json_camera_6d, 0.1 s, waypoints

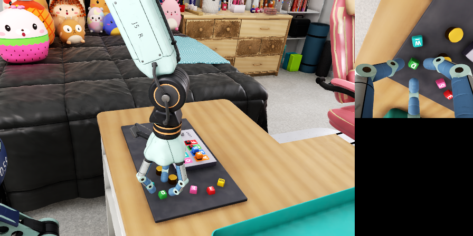R -34 160 678, -8 87 49, 90 -15 42, 36, tips 0 -26 146, 23 13 146, -23 13 146. Base. Camera 517, 7 -87 -49
{"arm": {"position": [-0.034, 0.160, 0.678], "rotation": [-0.435, -0.472, 0.766, 0.897, -0.153, 0.415], "gripper": 0.036, "thumb": [0.000, -0.026, 0.146], "index": [0.023, 0.013, 0.146], "middle": [-0.023, 0.013, 0.146]}, "base": [0.000, 0.000, 0.000]}

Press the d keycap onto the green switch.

{"arm": {"position": [-0.035, 0.172, 0.682], "rotation": [-0.435, -0.472, 0.767, 0.897, -0.152, 0.415], "gripper": 0.018, "thumb": [0.000, -0.015, 0.146], "index": [0.014, 0.007, 0.146], "middle": [-0.013, 0.007, 0.146]}, "base": [0.000, 0.000, 0.000]}
